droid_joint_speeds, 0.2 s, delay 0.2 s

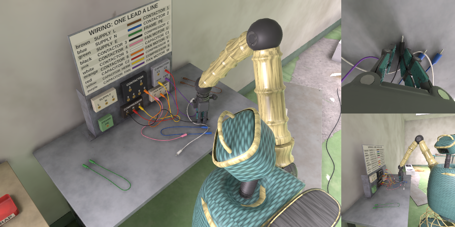R joints 154 9 -6 124 -13 -31 122, 587 -320 20, -2 -2 -100, -86 50 1, 24. Torso joints 458. Base. Camera -189 483 1193, 55 -42 -72, -61 -79 0

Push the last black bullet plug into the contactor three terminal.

[-0.01, -0.01, 0.00, 0.00, 0.00, 0.01, 0.00, 0.79, 0.000, 0.000, 0.000, 0.00]
